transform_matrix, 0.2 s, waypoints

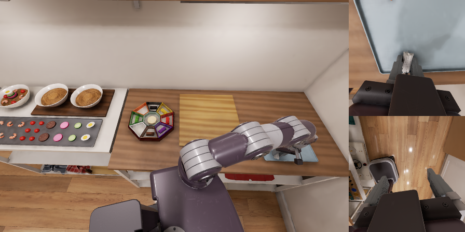R 381 -446 252, 0 0 -100, 0 -100 0, 94. L 593 234 22, 0 0 -100, 88 -47 0, 23. Base. Head 78 56. Camera -42 69 844, 11 55 -83, 98 -21 0
right matrix: 1.000 0.000 -0.002 0.381 0.000 -1.000 0.001 -0.446 -0.002 -0.001 -1.000 0.252; gripper: 0.094
left matrix: 0.469 0.883 0.000 0.593 0.883 -0.469 -0.004 0.234 -0.003 0.002 -1.000 0.022; gripper: 0.023
base: 0.000 0.000 0.000
head: 1.362 0.977

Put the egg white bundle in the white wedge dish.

right matrix: 1.000 0.000 -0.002 0.381 0.000 -1.000 0.000 -0.446 -0.002 0.000 -1.000 0.252
left matrix: 0.470 0.883 0.001 0.593 0.883 -0.470 -0.004 0.234 -0.003 0.003 -1.000 0.039; gripper: 0.020
head: 1.359 0.977
